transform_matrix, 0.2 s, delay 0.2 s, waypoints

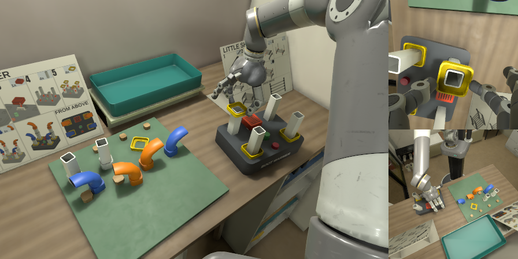R 683 102 186, -2 1 -100, 64 77 -1, 57, tips 0 -42 176, 30 96 176, 0 38 178, -30 95 176. Camera -29 191 706, 73 6 -69, 16 -98 8
matrix: -0.770 0.638 -0.020 0.683 0.638 0.770 0.006 0.102 0.019 -0.008 -1.000 0.186; gripper: 0.057; thumb: 0.000 -0.042 0.176; index: 0.030 0.096 0.176; middle: 0.000 0.038 0.178; ring: -0.030 0.095 0.176

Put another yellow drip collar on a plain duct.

matrix: -0.769 0.639 -0.017 0.683 0.639 0.769 -0.002 0.102 0.011 -0.013 -1.000 0.171; gripper: 0.042; thumb: 0.000 -0.036 0.175; index: 0.030 0.095 0.176; middle: 0.000 0.029 0.176; ring: -0.030 0.094 0.176
